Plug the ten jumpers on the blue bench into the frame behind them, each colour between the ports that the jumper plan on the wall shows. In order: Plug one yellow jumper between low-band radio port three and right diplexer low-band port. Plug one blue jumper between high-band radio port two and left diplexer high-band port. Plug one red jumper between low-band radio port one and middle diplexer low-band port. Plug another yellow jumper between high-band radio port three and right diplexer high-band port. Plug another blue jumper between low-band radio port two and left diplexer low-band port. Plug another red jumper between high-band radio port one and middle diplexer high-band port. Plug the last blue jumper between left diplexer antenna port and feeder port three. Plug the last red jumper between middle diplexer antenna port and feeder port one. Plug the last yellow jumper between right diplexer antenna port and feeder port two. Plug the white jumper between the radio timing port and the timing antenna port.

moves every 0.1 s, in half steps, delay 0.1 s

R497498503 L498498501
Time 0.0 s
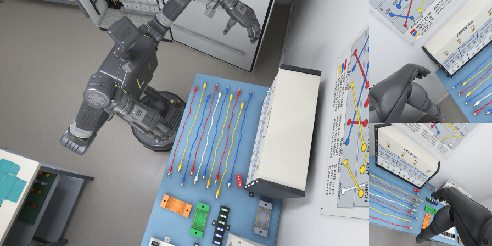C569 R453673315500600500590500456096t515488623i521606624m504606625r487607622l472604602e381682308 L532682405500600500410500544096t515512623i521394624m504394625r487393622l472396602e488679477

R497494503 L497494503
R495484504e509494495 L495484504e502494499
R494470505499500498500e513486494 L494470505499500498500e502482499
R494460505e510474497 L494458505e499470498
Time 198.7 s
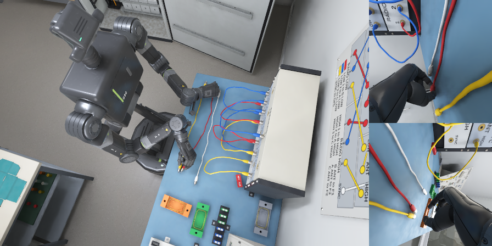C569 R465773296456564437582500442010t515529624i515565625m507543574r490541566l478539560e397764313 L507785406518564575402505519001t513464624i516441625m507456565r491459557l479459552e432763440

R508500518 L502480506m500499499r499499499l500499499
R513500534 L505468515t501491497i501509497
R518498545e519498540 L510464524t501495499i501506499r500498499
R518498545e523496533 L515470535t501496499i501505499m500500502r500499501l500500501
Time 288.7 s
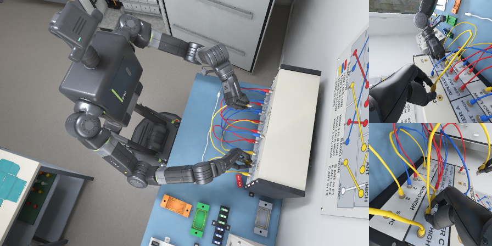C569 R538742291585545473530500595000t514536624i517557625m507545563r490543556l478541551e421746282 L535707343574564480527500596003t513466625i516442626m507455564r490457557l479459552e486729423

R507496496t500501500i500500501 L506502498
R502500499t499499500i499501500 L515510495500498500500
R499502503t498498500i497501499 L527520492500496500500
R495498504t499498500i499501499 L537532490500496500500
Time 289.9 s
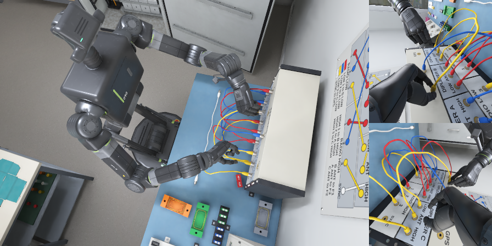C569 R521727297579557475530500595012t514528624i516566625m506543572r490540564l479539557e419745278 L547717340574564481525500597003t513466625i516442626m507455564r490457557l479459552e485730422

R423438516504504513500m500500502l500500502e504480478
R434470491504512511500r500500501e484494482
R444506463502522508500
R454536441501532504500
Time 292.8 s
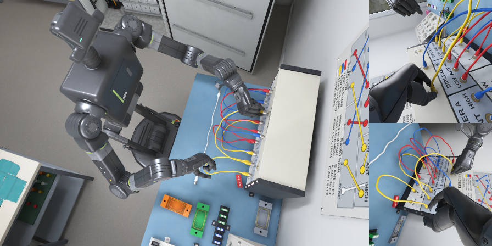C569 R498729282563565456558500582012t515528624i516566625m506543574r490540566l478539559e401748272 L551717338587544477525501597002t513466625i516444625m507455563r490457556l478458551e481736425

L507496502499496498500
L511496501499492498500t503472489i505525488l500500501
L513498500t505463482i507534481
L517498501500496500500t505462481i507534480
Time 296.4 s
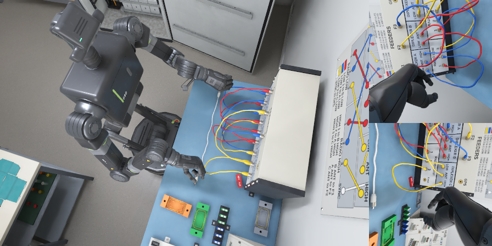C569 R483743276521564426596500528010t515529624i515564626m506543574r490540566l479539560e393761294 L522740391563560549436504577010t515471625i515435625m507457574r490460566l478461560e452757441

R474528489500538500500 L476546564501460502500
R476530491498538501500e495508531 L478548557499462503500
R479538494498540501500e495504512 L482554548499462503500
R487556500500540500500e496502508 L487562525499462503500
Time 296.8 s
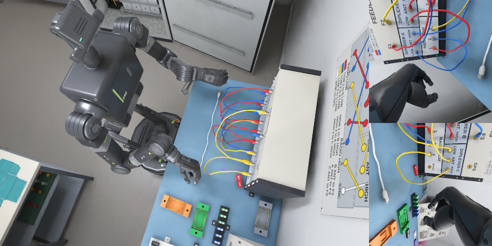C569 R477750275500564423600500500010t515529624i515564626m506543574r490540566l479539560e392763300 L517750404546561564417503556010t515471625i515435625m507457574r490460566l478461560e442760443

R497574505500538500500e498502507 L490572501499460504500
R508586512500534500500e505502515 L495578485498462507500
R516584516500530500500e515500508 L497576476497468505500
R519566521500520500500e521498506 L498562467499478503500
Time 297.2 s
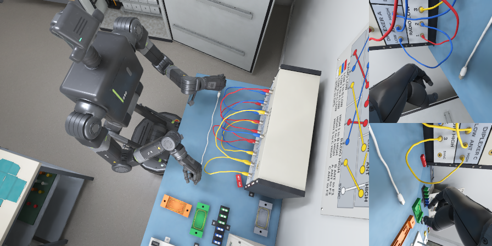C569 R476765276482564425597500477010t515529624i515564626m506543574r490540566l479539560e392763301 L515764403527563572406501534010t515471625i515435625m507457574r490460566l478461560e438763436

R520542523500510500500e522496497 L499544463499488503500
R514524519e516496491 L500526466
R507510508e510496486 L498516475
Re503498491 L498506488500500500500
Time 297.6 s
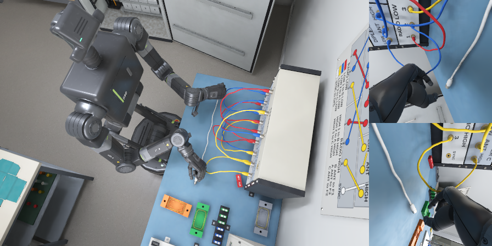C569 R480774280477564427595500470010t515529624i515564626m506543574r490540566l479539560e396762300 L514773396520564574404500527010t515471625i515435625m507457574r490460566l478461560e437763427

L499500496
R501498502 L500498500
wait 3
L502500499
R502498499
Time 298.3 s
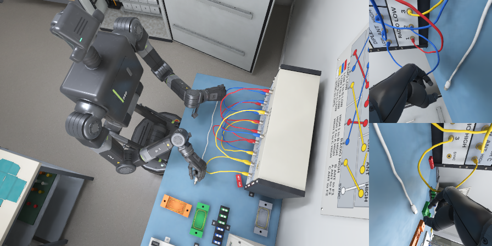C569 R480774281477564427595500470010t515529624i515564626m506543574r490540566l479539560e396762300 L514774395520564574404500526010t515471625i515435625m507457574r490460566l478461560e437763426

hold
hold
hold
R498510501499500498500 L500508500499500498500
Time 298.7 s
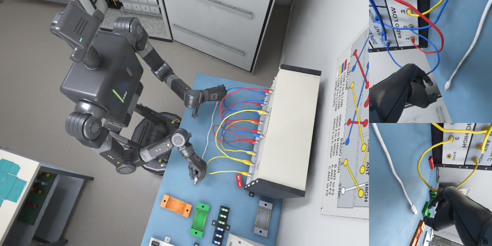C569 R480774280477564427595500470010t515529624i515564626m506543574r490540566l479539560e396762300 L514774395520564574404500526010t515471625i515435625m507457574r490460566l478461560e437763426

R497522499499500496500 L498520501498500494500
R495532497498500494500 L498534501498498492500
R495538497498500492500 L498540501498498492500
R497536499 L498536501e496500514
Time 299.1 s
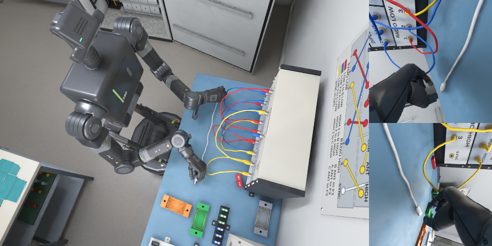C569 R480780280480564426595496470010t515529624i515564626m506543574r490540566l479539560e393763300 L514780395522564573403505525010t515471625i515435625m507457574r490460566l478461560e434764427

R500530500 L498530501e505498517
R500522500 L501522502e511496515
R500514500 L503514501e510496512
R500506500 L502506499e506498506
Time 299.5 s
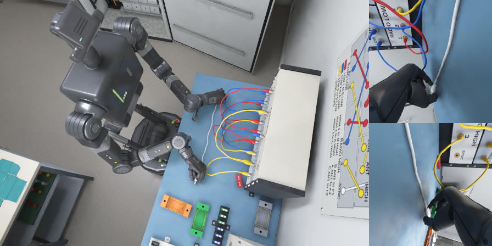C569 R479785280480564426595495470010t514529624i515564626m506543574r490540566l479539560e391763300 L514785395523564573403505526010t514471625i515435625m507457574r490460566l478461560e436763430

hold
R500502500t502500500
Rt502503500i500496499 Lt502496500i500502500
Rt502505500i500494499 Lt502494500i500504500
Ri500494500 Li500504500
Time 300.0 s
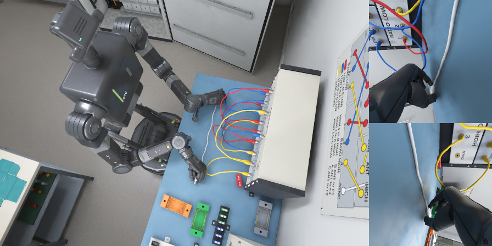C569 R479785280480564426595495470008t513530624i515562625m506543574r490540566l479539560e391763301 L514785395523564573403505525008t513470625i515436625m507457574r490460566l478461560e437763430

Rt502505500 Lt502494500i500504500
Rt502505500i501495500 Lt502494500i501504500
Rt502503499i501495499 Lt502498500i500501500
Rt503509498i502490497m500500498r500500498l500500498 Lt502492498i501506498m500500499r500500499l500500499
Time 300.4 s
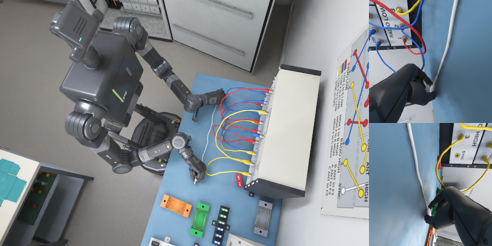C569 R479785280480564426595495470003t513533625i516559626m506543574r490540566l479539560e391763301 L514785395523564573403505525002t513465625i516439626m507457574r490460566l478461560e436763430

Rt503513496i503486495m500500497r500500497 Lt503488496i502511497m500500497r500500497l500500497
Ri502486495m500500497r500500497l501500497 Lt503485495i502513496l501500497
Rt502513496m500500497r500500497 Li502513496m500500497r500500497
Rm500500497r500500497l501501498 Lt503487496m500500497r500500497l501499498
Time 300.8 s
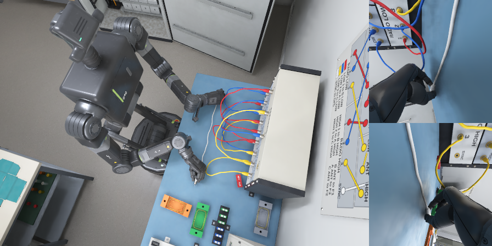C569 R480785280481564426595494470001t514535624i516558626m506544571r490540563l479539557e391763300 L514785395523564573403505525000t513464625i516440626m507457572r490460563l479461557e436763430

Rm500500497r500500497l500500498 Lm500500497r500500497l501500498
Lm500500497r500500497l500500498
Rm500500497r500500497l500500498
R500500500t503514495i503484494m500500497l500501498 L501498502t503485495i502515495m500500497r500499497l500500498
R498486501t503516495i503483494m500500497r500501498l500501498 L499484503t503483494i502517494m500500497l500499498
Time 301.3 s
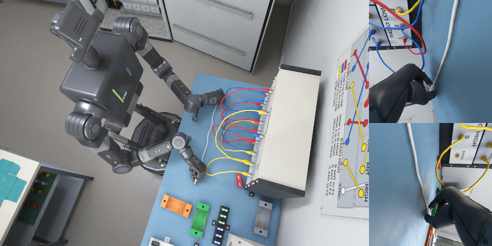C569 R480785280481564426595495470001t513535624i516558626m507544567r490540559l479540554e391763300 L514785395523564573403505526000t513464625i516440626m507457567r490460559l479460554e436763430

R498466501i503482493m500500497l500501498 L499466503t503485495i503514495m500500497l500499498
R498440501t502514496i502485495r499501499 L498440501t502490497i501510497m500499498r499499499
R498424501t502510497i502490497m500501498r499501499 L499424498t502491498i501508498l500499499
R501426502t502509498i502491498m500501499r500501499l500501499 L501426497r499498499
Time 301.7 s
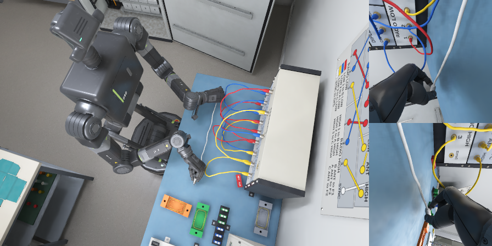C569 R479774280480564426595495470002t514534625i516558626m507544563r490541557l478541552e393762300 L514774395523564573403505526001t514464625i515440626m507456564r490459557l478459552e438763429

R503442501m500501500r500501500e524494490 L506442498r500499500
R504464501i501490497m500500501l501500500e516496491 L504466499t502490497i502510497
R502486499 L502486499
hold
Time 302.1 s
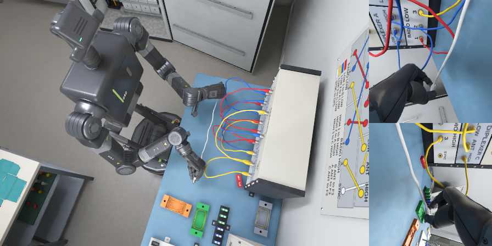C569 R480767280480564426595495470003t514534625i516558626m507545564r490542557l479541551e397762299 L514767394523564573403505526001t514464625i516440626m507455564r490458557l478458551e441762427

hold
R499520503 L498522501
R499542503 L496544501
R497550503 L496562501e485504517
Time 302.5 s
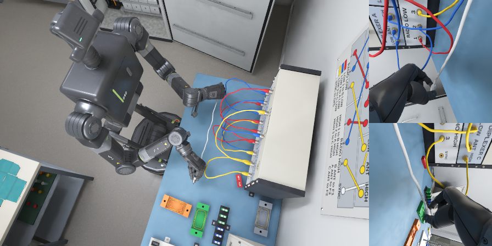C569 R479771280480564426595495470003t514533625i516557626m507545564r490542557l479541551e395762299 L514771395522564573403505525001t514464625i516440626m507455564r490458557l478458551e439763428

R496542501 L499568503i501509497m500500501r500500501l500501501
R498526501 L501560504t501494498i500506498m500500502r500501502
L503542501t501501499i500501499m500500504r500503504l501502505
Rm500500501r500500501l500500501 L502522499t501505499i500497499m499501508r500500505l501501504
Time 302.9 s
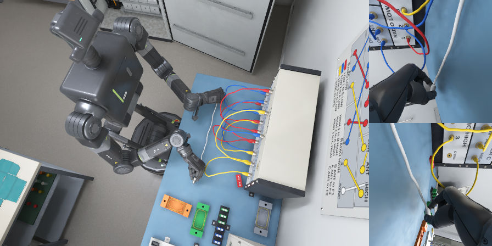C569 R479777281480564426595495470003t514533625i516557626m507545564r490542557l479541551e393762300 L514783395523564573403505525003t514465625i516440626m507456566r490459559l478460553e437763430

L500510500t501506500i500497500r500500504
Lt500505500i499497500m500500505r500500502l500500502
Lt500502500r500500502
L500500500m500500502r500500502l500500502
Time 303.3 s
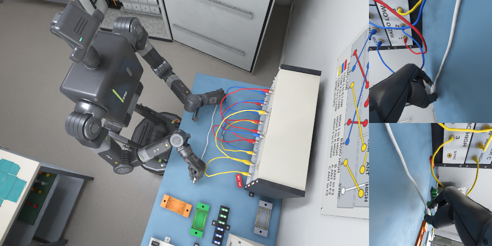C569 R479777281480564426595495470003t514533625i516557626m507545565r490542558l478541552e393762300 L514784395523564573403505525009t515471624i515436625m506456573r490459563l478460557e437763430

L500502500r500500502
L500504500r500500502l500500502
hold
L501502502
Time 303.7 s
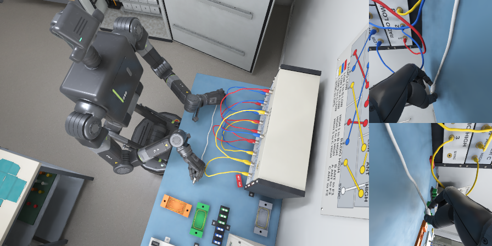C569 R479777280480564426595495470003t514533625i516557626m507545565r490542558l478541552e393762300 L514785395523564573403505525009t514470624i515436625m506457574r490459566l478460560e436763430

L501502502t501498500i500503500
Lt501495500i500505500
hold
Lt502495500i501505500
Lt502495500i501505500
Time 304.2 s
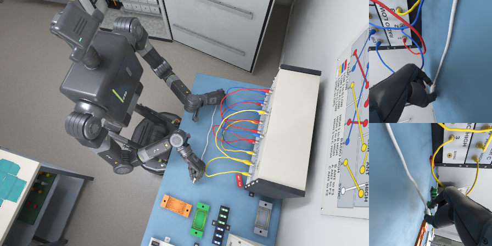C569 R479777281480564426595495470003t514533625i516557626m507545565r490542558l478541552e393762300 L514785395523564573403505525004t513467624i515440626m506457574r490459566l478460560e436763430

Lt502497499i501504499
Lt502490497i501511496m500500498r500500498l501500498
Lt503484495i503516494m500500497r500500497
Lt503483495i503516494m500500497r500500497l501500497
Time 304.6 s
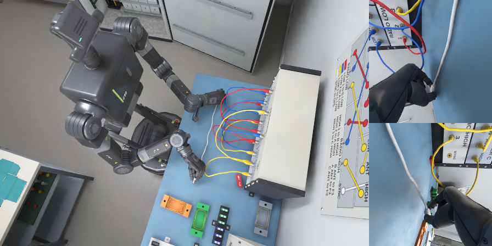C569 R479777281480564426595495470003t514533625i516557626m507545565r490542558l478541552e393762300 L514785395523564573403505525002t513466624i516442626m506457574r490459566l478460559e436763430

Lm500500497r500500497
Lm500500497r500500497l501500498
Lm500500497r500500497l500500498
hold
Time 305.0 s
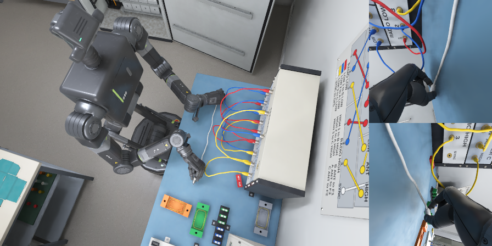C569 R479777281480564426595495470003t514533625i516557626m507545565r490542558l478541552e393762300 L514785395523564573403505525001t514465624i516442626m506456569r490459561l479460555e436763430

L500498500i503517494m500500497r500500497l500500498
R499498503 L498486501
R499494503 L498466501t503483494m500500497r500499497l500499498
R498478501 L498442501t503485495i501515494m500500497l500499498
R500462500 L500426500t502490497i500510496
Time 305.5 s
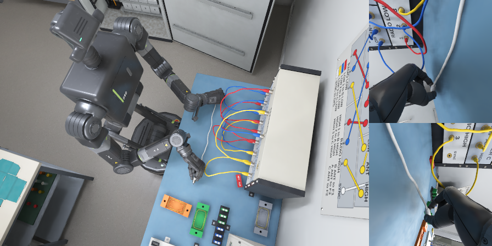C569 R479776281480564426595495470003t514533625i516557626m507545565r490542558l478541552e393762300 L514781395523564573403505526001t514465624i518442626m506456565r490459557l479460552e437763430

R503452501 L502426499t502492498i500509497m500499499r499498499l500499499
R504452501 L506440498l500499500
R502468499 L504464499r500499500
R500488500 L502486499r500500501
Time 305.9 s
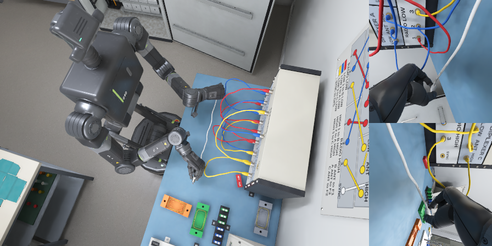C569 R479768281480564426595495470003t514533625i516557626m507545565r490542558l478541552e396762300 L514768395523564573403505526002t514466625i516442626m506455563r490457556l478459551e440762428

hold
hold
hold
hold
R502486506500492500500 L498486494500508500500
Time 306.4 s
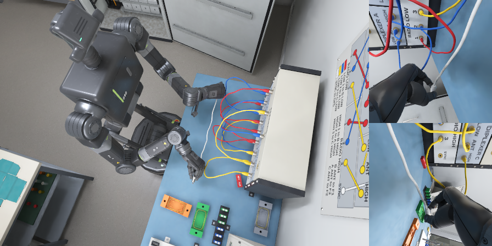C569 R479767281480564426595495470003t514533625i516557626m507545565r490542558l478541552e396762300 L514767395523564573403505525003t514466625i516442626m506455563r490457557l478458552e441762427

R504470511500484500500 L497472490500516500500e510496512
R504450518498474501500 L495452485502526499500e516494516
R505436522498468501500 L492438482502532499500e519494515
R505428523501462502500 L493428477500538500500e523492512
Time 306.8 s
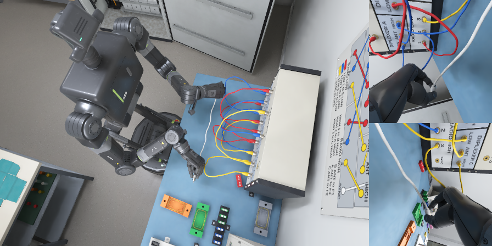C569 R480760283490564423599495484003t514533625i516557626m507545565r490542558l478541552e396761296 L514760392533564570408505538003t514466625i516442626m506455563r490457557l478458552e443761430

R505432523501460502500 L493428473501538502500e527490506
R508448518501462502500t502511497i502489497r500500499 L499436463503538501500
R513464515498462501500 L505442448503540501500
R518478511498460501500i501490497m500500499l500500499 L511450436501540502500
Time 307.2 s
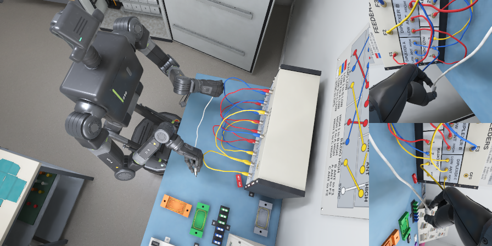C569 R483747288511564424599496511003t514534625i516557627m507545565r490542558l478541552e397758290 L514746385550563559422504563003t514466625i516442626m506455564r490457557l478458552e450759429

R519486509501460502500i501489496 L514452431500538500500t502490497m500500501
R519488507501460502500 L515454428500538500500t502488497i502511497e546476473
R519488509500462500500t501513496i502488495r500501499 L515454428501540502500t502487496i502513496m500500499r500500499e568462491
R519488509500462500500t502515495i503486495 L516454430501540502500t502485496i502514495e583448503
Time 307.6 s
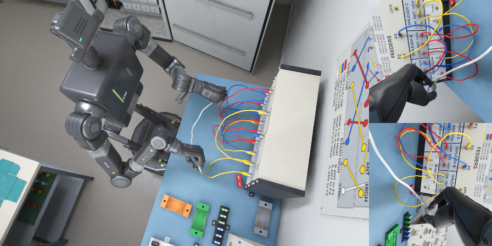C569 R487744290532563430592497540003t514533625i516557626m507545564r490542557l478541551e394754280 L517736369564563543443503582002t514466625i517442626m506455564r490457557l478458552e461753424

R519490509501462502500t502516495i503485495m500500499 L516454432500540500500t502483495i502516494l500500499e582440508
R519490509501460502500t502518494i502483494 L516454432500538500500t502482494i502518493r500499499e570442501
R519490509501460502500t503519494i502481493 L518454431501538502500t503482494e555452487
R519488507500460500500 L516454430501540502500e550450486
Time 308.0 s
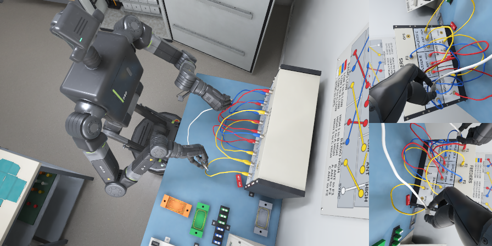C569 R492743292548564439579498561002t514534625i516557626m507545563r490543556l478541551e393750273 L521727355573563526465502594002t513465625i516442626m506455563r490457556l478458551e473744425

R519490507500462500500i503482493 L516454430499540503500e549444491
R523494505500462500500 L516454432501540502500e543446484
R530502503501464502500 L518454431500540500500e541442485
R546522494501468502500 L518452431498540501500e542436487
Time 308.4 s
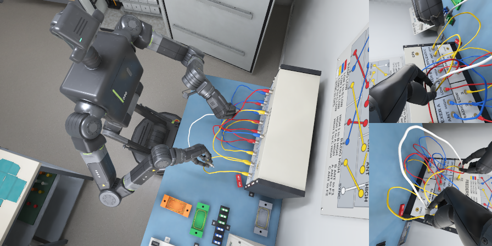C569 R497741293562564455560499580002t514534625i516557626m507545563r490543556l478541551e392742264 L524718339577564506492500600002t514465625i516442626m506455563r490457556l478458551e483733421

R560544485500474500500 L517452436498538501500e541432489
R572562477500478500500t503517495i503484494 L514460443501534502500e534436489
R576566476500480500500t503519494i503482493 L509468455500528500500e524450488
R576566474500480500500 L504478473498516501500
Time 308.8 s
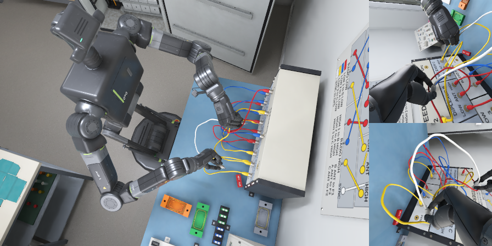C569 R512751290570564469541500591002t514534625i516557626m507545563r490543556l478541551e400737261 L529709323575564484521499598002t514466625i516443626m506455563r490457556l478458551e492717418

R571562478500482500500i503481493 L499490492498508501500t502486496i502513496
R559552481500488500500 L497494499t502487496i502511496
R544540488 Lt502485496i502513496
R529526493 Lt502483495i502515495
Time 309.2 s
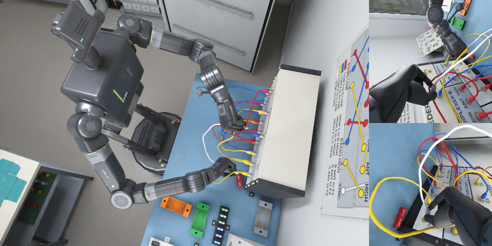C569 R526764285573565477531499595002t514534625i516557626m507545563r490543556l478541551e410737264 L529707321574565479527500596002t514467625i516443626m507455563r490457556l478458551e493716417

R518516496t502515496i503486495 Lt503481494i503516494
R508506499t502511497i502490497 L497498503t503479493i503518493
hold
Rm500500501
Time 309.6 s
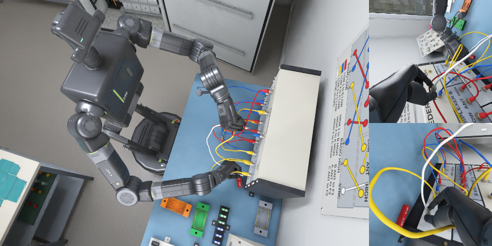C569 R530767284573565477531500595003t514534625i516557627m507545563r490543556l478541551e412738266 L529707321574564479527500596002t514467625i516444626m507455563r490457556l478458551e492716417

Rr500500501
hold
hold
Lt503481494i503515494
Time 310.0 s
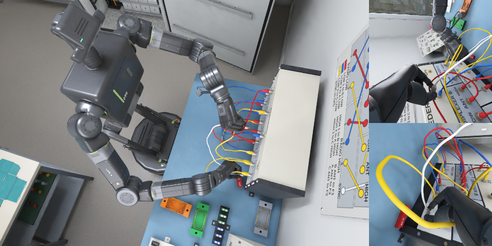C569 R530767284573565477531500595003t514534625i516557627m507545564r490543557l478541551e412738266 L529707321574564479527500596002t514467625i516444626m507455563r490457556l478458551e492716417

R497496503 Lt502486496i502510496
Lt502488497i502509497
Li501509497m500500501r500500501l501500501
R498498501 Lr500501501
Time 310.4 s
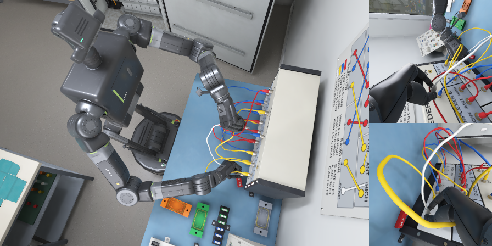C569 R529767284573565477531500595003t514534625i516558627m507545564r490543557l478541551e412738266 L529707321574564479527500596003t514467625i517443626m506455563r490457556l478458551e492716417

hold
hold
R491492505 L494496508501500504500
R483484507 L488494514503500510500
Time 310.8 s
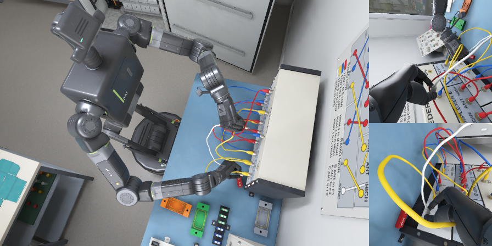C569 R529767284573565477531500595003t514534625i516558627m507545564r490543557l478541551e412738265 L529707321573565480527500596003t514467625i516443626m507455564r490458557l478458552e493716417

R472472511 L483488524505500517500t502487496i502510497
R460462513 L477488533507500523500m500500501
R447452519 L476488537508500525500
R438444522 L476488537508500525500
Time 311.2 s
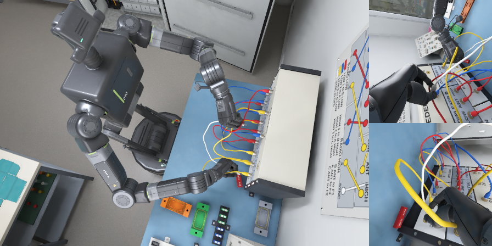C569 R523761286573565476531500595003t514534625i516558627m507545564r490543557l478541551e405736261 L525706326564575482527500596002t514466625i517442626m507455564r490458557l478458552e494713419

R430438524498498501500 L476488537507500523500t501487497i501513496
R428434525 L474490538507500521500t502488497i501512496m500500499
R428436525500500500500t502513496i502487495 L472496538505498517500t502489497i501511496
R434440525t502515496i502486495r499500499 L472498536504498511500
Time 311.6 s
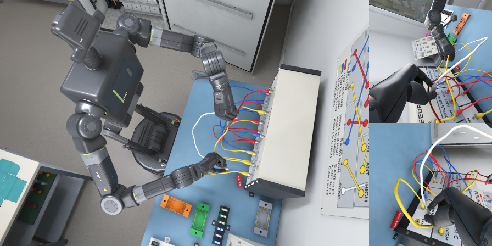C569 R510750290573564476531500595003t514534625i516558627m507545564r490543557l478541551e398733256 L520705332553584486527499596002t514466625i516442627m507455564r490458557l478458552e495711420

R446452521t502517495i502484494m500500499 L470500537503500510500
R464466513t502518494i502483494 L472498536502500508500
R482482508t502516495i502484495 L472498536502500508500
Rt502511497i502489497 L472498532502500508500
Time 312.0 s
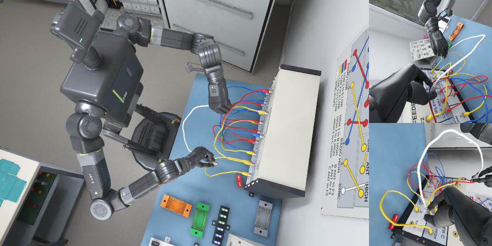C569 R499741294573564476531500595002t514534625i516557626m507545563r489543557l478541551e391729252 L514705340547588488527499596002t514466625i516442626m507455564r490458557l478458552e494713424

L477498526502500506500
Rm500500501 L483498520501500504500
Rt501511497 L489498512
L495498506501500502500
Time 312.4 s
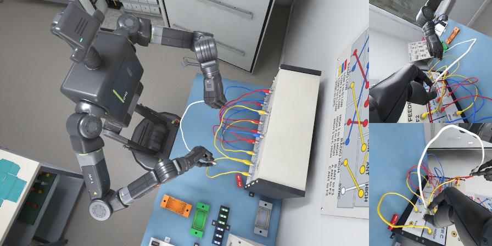C569 R498740294573565476531500595002t515534625i516558627m507545563r489543557l478541551e391729252 L509705345543589489527499596002t514466625i516442626m507455564r490458557l478458552e494713428

hold
hold
hold
hold
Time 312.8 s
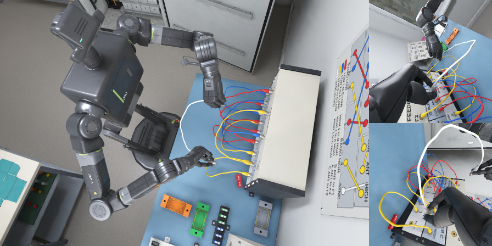C569 R498740294573564476531500595003t514534625i516558627m507545564r489543557l478541551e391729252 L509705345542590489527499596002t514466625i516442626m507455564r490458557l478458552e494713428

L497498503
R497496503 L495498506
hold
hold
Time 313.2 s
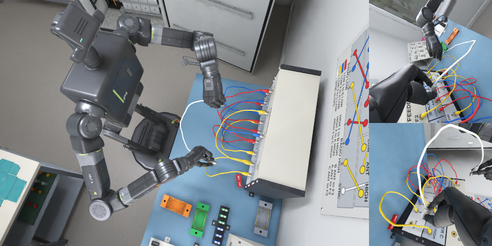C569 R498740294573564477531500595003t514534625i516558627m507545564r489543557l478541551e390729252 L509705345542590489527499596002t514466625i516442626m507455564r490458557l478458552e494713428

hold
hold
hold
R490500503500508500500 L494504514501490497500i502511497m500500501
